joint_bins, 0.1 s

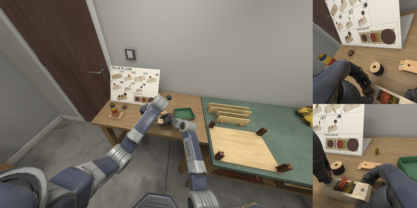R joints -31 21 23 81 21 -54 20, 570 22 23, 5 67 -74, 100 -8 0, 37, tips 15 21 125, 24 72 126, 7 73 125, -10 40 66, -21 39 60. L joints -9 42 -24 77 -21 -104 70, 573 106 78, 2 -1 -100, -67 -74 0, 18, tips 15 -29 124, 24 -61 126, 7 -62 125, -10 -43 56, -22 -42 51. Torso joints 619. Base. Head 6 43. Camera 116 9 625, 72 8 -68, 11 -99 0

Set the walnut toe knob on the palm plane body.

128 128 128 128 128 128 128 55 129 133 127 127 123 127 128 130 127 128 128 128 128 128 128 128 128 128 128 128 128 128 8 128 128 128 128 128 128 128 128 128 128 128 128 128 128 128 128 128 128 128 128 128
